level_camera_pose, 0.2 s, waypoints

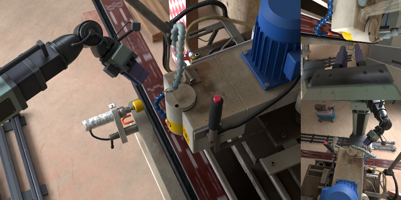R -113 1105 816, 69 64 -33, 48 -75 -46, 23. Base. Camera 2308, -6 83 55, 100 8 0
R472776454569564467548425454023 B500500500

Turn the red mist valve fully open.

R472778456562569463544430443023
